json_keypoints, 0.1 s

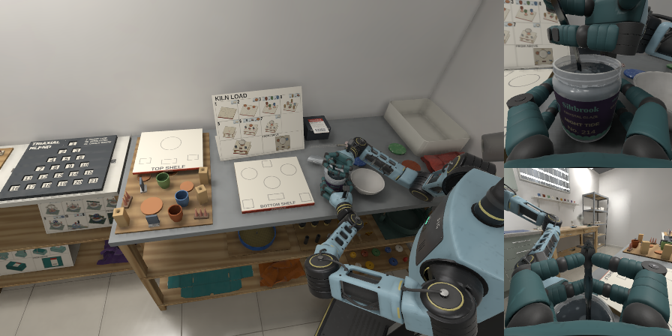R 455 -186 147, 14 99 9, 99 -14 0, 7, tips 19 -11 109, 19 12 109, -19 6 106, -19 -5 105. L 435 -224 52, 59 -80 -9, -80 -59 0, 77, tips 19 45 131, 19 -48 131, -19 -48 131, -19 45 131. Base. Camera 302 613 918, 38 -58 -72, -83 -56 2
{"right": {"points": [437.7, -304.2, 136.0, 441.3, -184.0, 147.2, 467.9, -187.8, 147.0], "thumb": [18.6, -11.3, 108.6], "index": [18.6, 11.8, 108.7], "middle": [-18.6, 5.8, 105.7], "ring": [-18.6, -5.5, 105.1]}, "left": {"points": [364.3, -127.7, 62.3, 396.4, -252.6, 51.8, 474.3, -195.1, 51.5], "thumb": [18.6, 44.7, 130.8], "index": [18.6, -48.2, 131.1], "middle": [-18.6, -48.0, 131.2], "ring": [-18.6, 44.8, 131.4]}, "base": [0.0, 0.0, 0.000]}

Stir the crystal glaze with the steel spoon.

{"right": {"points": [425.7, -293.8, 136.5, 433.0, -174.1, 147.3, 452.8, -177.0, 147.2], "thumb": [18.6, -3.7, 103.4], "index": [18.6, -1.1, 97.8], "middle": [-18.6, 0.4, 100.9], "ring": [-18.6, -0.3, 101.7]}, "left": {"points": [364.4, -127.6, 62.2, 402.4, -248.2, 51.9, 468.4, -199.5, 51.6], "thumb": [18.6, 17.9, 127.0], "index": [18.6, -5.3, 123.0], "middle": [-18.6, -6.0, 123.2], "ring": [-18.6, 3.9, 122.4]}, "base": [0.0, -0.2, 0.000]}
